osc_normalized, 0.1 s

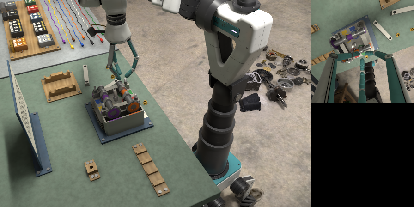R 389 -165 167, 0 1 -100, -89 -45 0, 20, tips 0 -16 199, 14 9 200, -14 8 199. Camera 760 571 777, -42 -60 -68, -82 57 0

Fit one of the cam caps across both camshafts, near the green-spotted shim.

[0.015, -0.114, -0.063, -0.006, 0.007, -0.033, 0.78, 0.000, 0.000, 0.000, 0.000, 0.000, 0.000, 0.000, 0.000, 0.000]
